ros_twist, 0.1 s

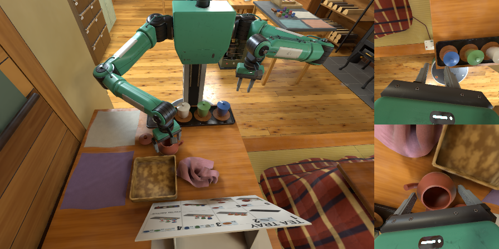R 646 -217 49, 0 1 -100, 50 -87 -1, 110. L 468 160 219, -1 0 -100, -26 -97 0, 40. Base. Camera 1104 -180 725, -64 7 -76, 8 100 2

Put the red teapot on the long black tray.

right_twist: {linear: {x: -0.003, y: 0.002, z: -0.020}, angular: {x: 0.00, y: 0.00, z: 0.00}}
right_gripper: {position: 0.110}
left_twist: {linear: {x: 0.000, y: 0.000, z: 0.000}, angular: {x: 0.00, y: 0.00, z: 0.00}}
left_gripper: {position: 0.040}
cmd_vel: {linear: {x: 0.000, y: 0.000}, angular: {z: 0.00}}
